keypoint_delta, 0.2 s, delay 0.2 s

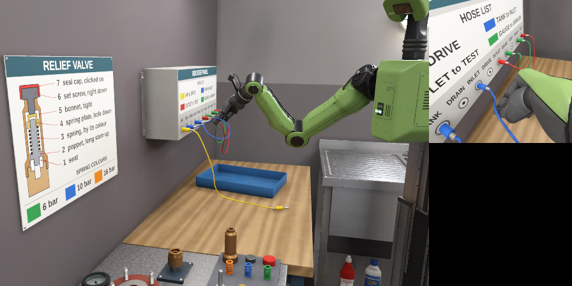R 6 242 1481, -66 74 -13, -2 16 99, 0, tips 8 46 122, 18 43 123, 6 45 63, -10 43 56. Base. Camera 599, 0 22 98, 100 -1 0

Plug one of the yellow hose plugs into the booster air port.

R500462500501500500501500500t508509497i502490495m500500500r500500500 B500500500
